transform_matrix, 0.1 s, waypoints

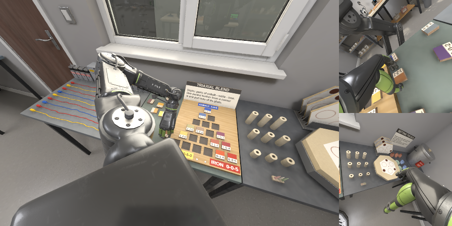R 447 -145 478, 0 0 -100, 100 0 0, 96, tips 15 -12 123, 21 106 124, 4 106 125, -13 107 122, -28 104 102. L 201 399 27, -1 -2 -100, 72 69 -2, 48, tips 15 -15 124, 24 -78 126, 7 -78 126, -10 -41 66, -22 -39 60. Base. Head 63 49. Camera 57 71 596, 30 58 -75, 89 -46 0
right matrix: 0.000 1.000 -0.003 0.447 1.000 0.000 -0.001 -0.145 -0.001 -0.003 -1.000 0.478; gripper: 0.096; thumb: 0.015 -0.012 0.123; index: 0.021 0.106 0.124; middle: 0.004 0.106 0.125; ring: -0.013 0.107 0.122; little: -0.028 0.104 0.102
left matrix: -0.691 0.723 -0.007 0.201 0.723 0.691 -0.019 0.399 -0.009 -0.018 -1.000 0.027; gripper: 0.048; thumb: 0.015 -0.015 0.124; index: 0.024 -0.078 0.126; middle: 0.007 -0.078 0.126; ring: -0.010 -0.041 0.066; little: -0.022 -0.039 0.060
base: 0.000 0.000 0.000
head: 1.091 0.850

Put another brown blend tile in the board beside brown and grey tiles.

right matrix: 0.000 1.000 -0.002 0.447 1.000 0.000 0.000 -0.145 0.000 -0.002 -1.000 0.478
left matrix: -0.691 0.723 -0.007 0.200 0.723 0.691 -0.018 0.399 -0.008 -0.017 -1.000 0.018; thumb: 0.015 -0.016 0.124; middle: 0.006 -0.078 0.126; ring: -0.010 -0.040 0.065; little: -0.021 -0.039 0.058
base: -0.001 0.000 0.000
head: 1.088 0.850
